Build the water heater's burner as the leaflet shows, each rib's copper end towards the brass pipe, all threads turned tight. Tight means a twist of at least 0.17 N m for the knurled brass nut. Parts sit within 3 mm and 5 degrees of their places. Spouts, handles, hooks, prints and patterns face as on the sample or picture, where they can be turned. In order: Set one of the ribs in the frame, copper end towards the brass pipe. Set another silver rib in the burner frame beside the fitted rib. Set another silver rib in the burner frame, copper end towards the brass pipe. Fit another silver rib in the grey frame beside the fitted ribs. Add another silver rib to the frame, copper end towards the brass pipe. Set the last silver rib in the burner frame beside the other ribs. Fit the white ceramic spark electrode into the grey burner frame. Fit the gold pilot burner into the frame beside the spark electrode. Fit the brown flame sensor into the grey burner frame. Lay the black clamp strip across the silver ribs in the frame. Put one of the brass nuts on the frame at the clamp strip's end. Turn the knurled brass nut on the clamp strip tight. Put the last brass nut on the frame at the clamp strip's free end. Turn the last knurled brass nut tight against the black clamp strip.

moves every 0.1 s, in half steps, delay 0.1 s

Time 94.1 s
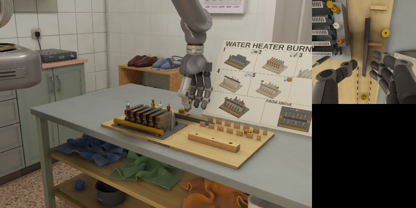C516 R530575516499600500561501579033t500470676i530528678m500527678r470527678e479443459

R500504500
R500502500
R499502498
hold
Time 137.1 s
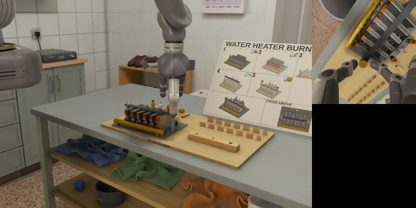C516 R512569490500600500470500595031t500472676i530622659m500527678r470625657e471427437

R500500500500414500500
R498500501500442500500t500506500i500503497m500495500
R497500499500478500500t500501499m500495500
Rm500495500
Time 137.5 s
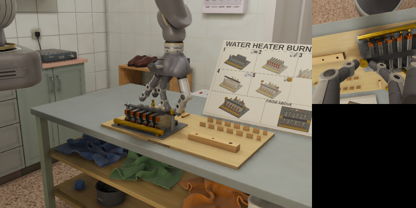C516 R512569490500600500432500573022t500476677i530621660m500522678r470625657e472429434

R499500503500500500500t500500499m500495500
Rt500502500m500499500
Rt500505499i500502498m500497499r500497503
R502500499500522500500i500500499r500493506
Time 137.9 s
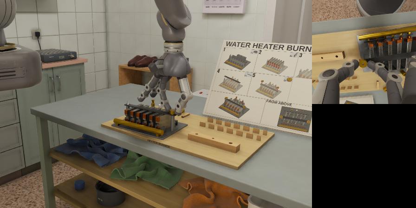C516 R511569490500600500431500573020t500475676i530620661m500519678r470625657e472429434

R503500501500554500500i500499501r500493506
R501500502500582500500m500496498
R500500500500598500500i500501499r500496503
R500500500500604500500r500496503e489490524
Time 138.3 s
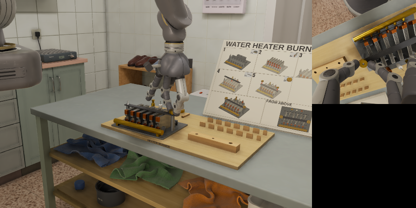C516 R512570490500600500473500596019t500476676i530618663m500519678r470618663e470427439

R501500502500606500500
R502500499500608500500i500498501r500497502
R500500500500610500500i500497502
R500500500500610500500i500496503m500496499
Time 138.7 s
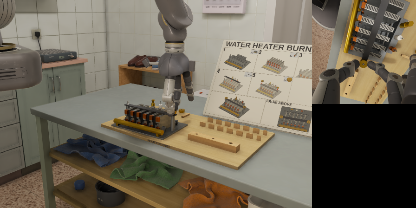C516 R512570490500600500553500585019t500476676i530617663m500519678r470614666e467424446

R500500500500612500500
R500500500500612500500
R500500500500610500500
R500500500500610500500e483494530
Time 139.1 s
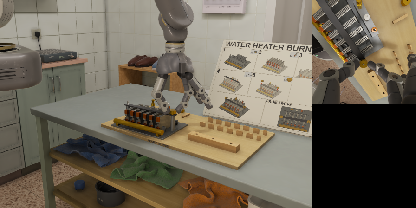C516 R512570490499600500600501503020t500476676i530614666m500519678r470613666e463423454

R500500500499612498500
R500500500499612498500
R498500501500610500500
R499500498500610500500
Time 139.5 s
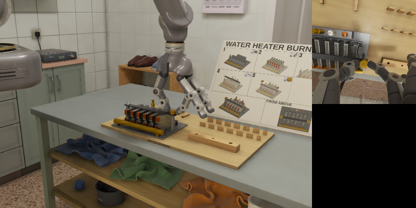C516 R512570490500600500567500426020t500477676i530614666m500520678r470613666e459422462

R499500498500612500500e482498535
R498500501499612498500
R498500501499610498500
R498500501500610500500
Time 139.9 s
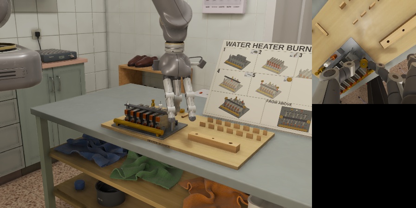C516 R512570490500600500486500401020t500477676i530614666m500520678r470613666e455422471

R498500501500612500500e482506535
R500500500500604500500t500501499m500497499
R498500501500590500500t500501500m500499500
R498500501500554500500t500498500m500501500
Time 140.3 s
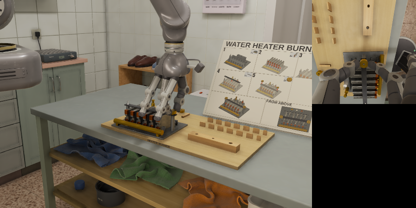C516 R512569490500600501419500441020t500477676i530614666m500520678r470613666e451423479

R500500500500496500500t500497500m500503500
R501500497498452501500t500496500m500504500
R502500499500428500500t500495500i500502498m500505500r500503498
R502500499500420500500t500497500i500506495r500507495
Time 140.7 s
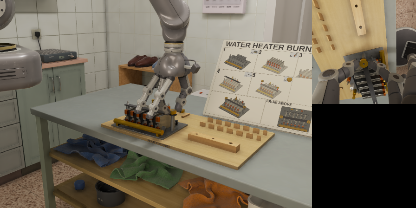C516 R512570490500600500431500428026t500474676i530614666m500524679r470613666e452423477

R502500499500420500500i500508493r500509493
R500500500500424500500i500508494r500507494
R500500500500434500500i500506496r500505496e514494470
R500500500500452500500r500503497
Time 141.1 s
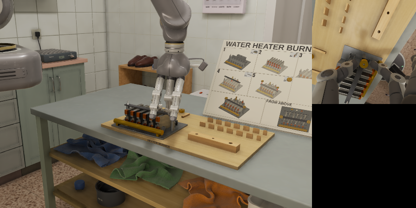C516 R512570490500600500484500401031t500471676i530623658m500526679r470622659e455422471

R502504499
R500508500500496500500i500501499r500501499
Ri500502498
hold
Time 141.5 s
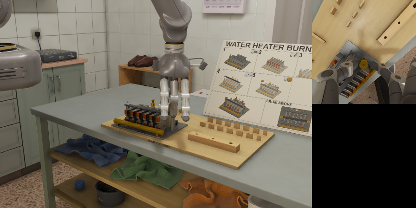C516 R512571490500600500500500400031t500472676i530623659m500526679r470625657e456422470

hold
Ri500503497
hold
R500502500
Rt500505500i500502498m500494499
hold
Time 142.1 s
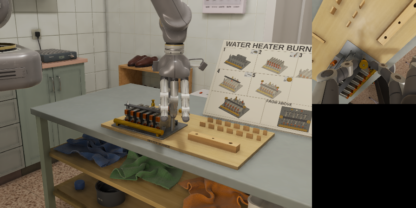C516 R512571490500600500500500400030t500472676i530622659m500526679r470625657e457422470

Rt500505500m500494500
Rt500505500i500503497m500495500
Rt500501500m500495500
Rt500510496i500502498m500485494r500497502
Rt500521491i500499501m500469485r500493506
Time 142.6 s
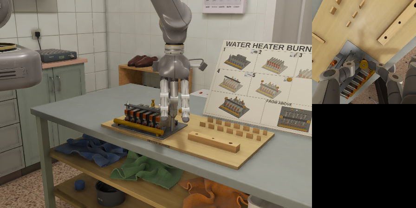C516 R512571489500600500499500400020t500476676i530621661m500520678r470624657e457422470

Rt500531485i500495504m500457474r500493506
R500500500500506500500i500493506r500492506
R500498500500516500500i500492506m500457475r500492506
R498498501500526500500i500493505r500492506
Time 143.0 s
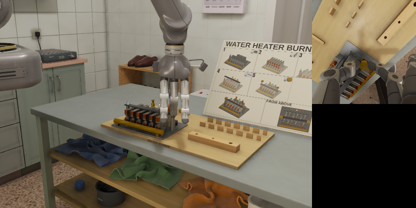C516 R512571490500600500491500400016t500478675i530611668m500518677r470614666e456423470

R497498499502532499500i500495503r500492505
R497498499502534499500t500526488i500498501m500461479r500492505
R498498501500536500500t500529486m500457475r500492505
R498498501500538500500r500492505
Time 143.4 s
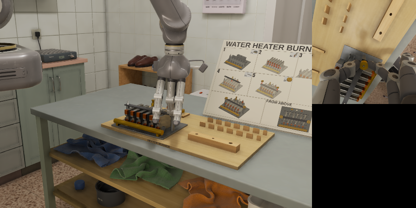C516 R512571489500600500469500405016t500478675i530603673m500518677r470605671e455423473

R498498501500538500500r500492504
R498498501500536500500
R498498501500536500500
R500498500500538500500r500497501
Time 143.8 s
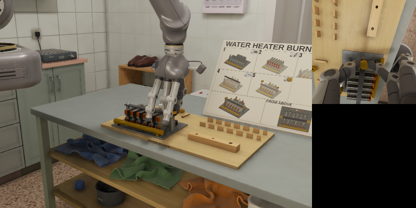C516 R512571490500600500443500418016t500479675i530603674m500518677r470597675e453423477

R500498500500538500500
R498498501502534499500
R498498501502530499500
R500498500500522500500
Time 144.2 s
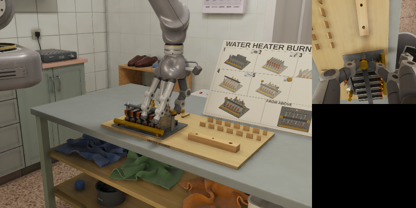C516 R512571490500600500424500435016t500479675i530603674m500518677r470595676e452424479

hold
R500498500500504500500
hold
hold
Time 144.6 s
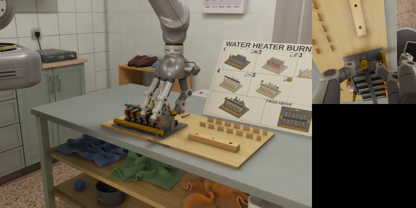C516 R512571490500600500421500439016t500479675i530603674m500518677r470595676e451424480

hold
hold
R500496500
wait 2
R500496500502508499500
R500496500502516499500e501498497
R500496500500520500500
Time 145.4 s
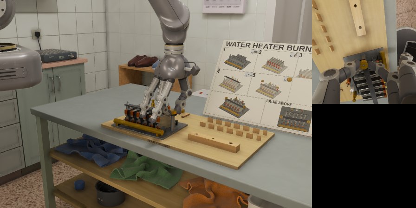C516 R512571490500600500419500441016t500479675i530603674m500518677r470595676e451424480

R500496500500522500500
R500496500500520500500
R500496500500518500500
hold
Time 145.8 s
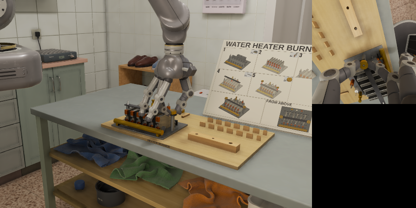C516 R512571490500600500411500454016t500479675i530603674m500518677r470595676e451425482

hold
Rt500522490i500504497m500466483
Rt500508498i500502499m500488496
Rt500499500i500501500m500501500
Rt500498500m500502500
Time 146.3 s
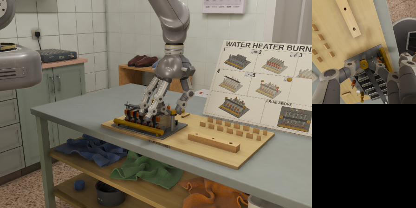C516 R512571490500600500410500456018t500478675i530602674m500519678r470595676e450425482

Rt500497499m500502499
R498500501500502500500t500496499i500499500m500503499
Rt500495500i500511493m500505500r500514493
Ri500514491r500520489
